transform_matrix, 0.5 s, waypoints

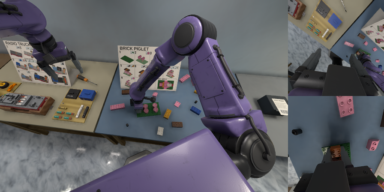R 428 -118 26, 0 1 -100, 96 -27 0, 30. L 560 146 340, 0 0 -100, 0 -100 0, 94. Base. Camera 114 -26 695, 50 -21 -84, -38 -92 0
right matrix: 0.273 0.962 0.004 0.428 0.962 -0.273 0.005 -0.118 0.006 0.002 -1.000 0.026; gripper: 0.030
left matrix: 1.000 0.000 0.001 0.560 0.000 -1.000 0.000 0.146 0.001 0.000 -1.000 0.340; gripper: 0.094
base: 0.000 0.000 0.000

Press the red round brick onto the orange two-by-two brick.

right matrix: 0.273 0.962 0.004 0.428 0.962 -0.273 0.005 -0.119 0.006 0.002 -1.000 0.027; gripper: 0.050
left matrix: 1.000 0.000 0.000 0.561 0.000 -1.000 0.000 0.146 0.000 0.000 -1.000 0.340
